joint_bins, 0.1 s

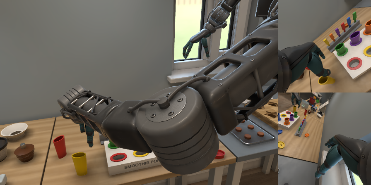R joints 2 139 -39 139 37 4 70, 354 -379 293, 0 0 -100, 91 42 0, 96, tips 15 -12 123, 21 106 124, 4 106 125, -13 107 122. L joints 48 51 -62 82 87 -49 -39, 585 261 126, 1 1 -100, -57 82 1, 29, tips 15 -16 124, 15 -77 126, 6 -44 74, -10 -40 65. Torso joints 522. Base. Camera 150 740 568, 41 -82 -40, -90 -43 -4

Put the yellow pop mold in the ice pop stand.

128 128 128 128 128 128 128 255 128 128 128 128 128 128 128 128 128 128 128 128 128 126 131 117 135 123 113 78 128 128 128 128 128 128 128 128 128 128 128 128 128 128 128 128
